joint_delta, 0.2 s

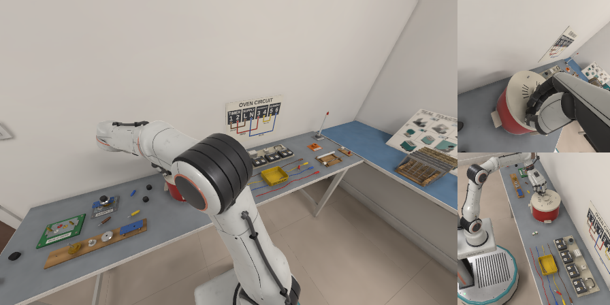R joints -32 19 88 -67 98 75, 607 184 176, -1 -1 -100, 44 -90 0, 17, tips 22 47 176, 34 85 178, 9 86 178, -14 58 83, -30 58 75. Torso joints 384. Camera 22 125 682, 73 -30 -61, -38 -92 0

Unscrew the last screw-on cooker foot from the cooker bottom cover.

R511429593550325432485t501516495i499492497m499493497r500501497l500501498
